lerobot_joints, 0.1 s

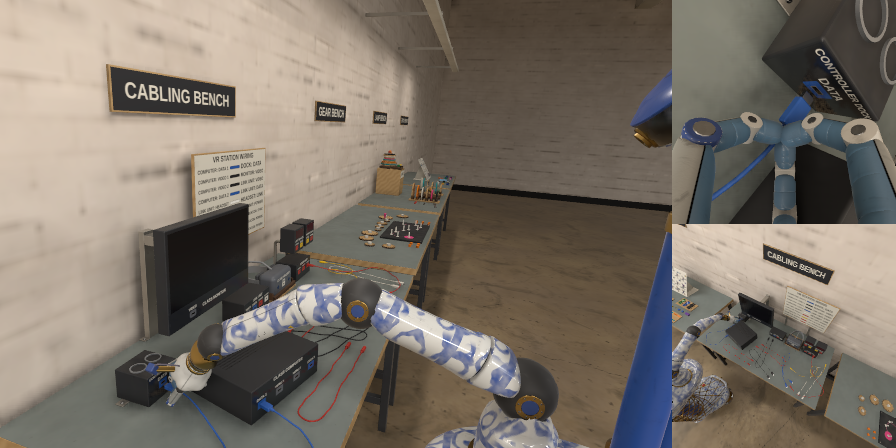R joints -5 63 5 57 136 -31 -65, 819 25 41, 60 -22 -77, 11 -93 35, 0, tips 0 -9 134, 5 2 132, -7 5 135. Torso joints 530. Base. Camera 206 747 702, 29 -92 -24, -95 -32 6
{"j1.pos": -4.7, "j2.pos": 62.5, "j3.pos": 5.4, "j4.pos": 57.3, "j5.pos": 136.1, "j6.pos": -30.6, "j7.pos": -64.8, "grip.pos": 0, "thumb_x.pos": 0.0, "thumb_y.pos": -8.9, "thumb_z.pos": 133.8, "index_x.pos": 5.1, "index_y.pos": 2.4, "index_z.pos": 131.6, "middle_x.pos": -7.2, "middle_y.pos": 5.2, "middle_z.pos": 134.5, "t1.pos": 529.8, "forward.pos": 0.0, "left.pos": 0.0, "turn_left.pos": 0.0}

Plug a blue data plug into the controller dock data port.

{"j1.pos": -2.7, "j2.pos": 62.0, "j3.pos": 6.6, "j4.pos": 58.7, "j5.pos": 135.9, "j6.pos": -28.5, "j7.pos": -67.5, "grip.pos": 18, "thumb_x.pos": 0.0, "thumb_y.pos": 15.1, "thumb_z.pos": 111.7, "index_x.pos": -19.9, "index_y.pos": -11.6, "index_z.pos": 101.6, "middle_x.pos": 21.8, "middle_y.pos": -12.8, "middle_z.pos": 98.5, "t1.pos": 529.8, "forward.pos": 0.0, "left.pos": 0.1, "turn_left.pos": 0.0}
